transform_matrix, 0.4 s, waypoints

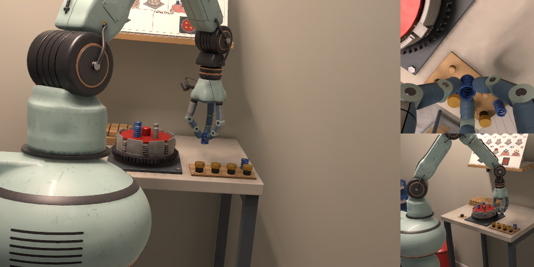R 354 -311 93, 1 -1 -100, 20 -98 1, 16, tips 0 -16 146, 14 8 145, -14 8 145. Base. Camera -1035 -135 431, 97 -11 -24, -9 -99 9
matrix: 0.980 0.200 0.008 0.354 0.200 -0.980 -0.010 -0.311 0.006 0.011 -1.000 0.093; gripper: 0.016; thumb: 0.000 -0.016 0.146; index: 0.014 0.008 0.145; middle: -0.014 0.008 0.145
base: 0.000 0.000 0.000

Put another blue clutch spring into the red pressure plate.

matrix: 0.993 -0.122 0.004 0.383 -0.122 -0.993 -0.004 -0.219 0.005 0.004 -1.000 0.133; gripper: 0.001; thumb: 0.000 -0.010 0.142; index: 0.006 0.004 0.141; middle: -0.006 0.004 0.141
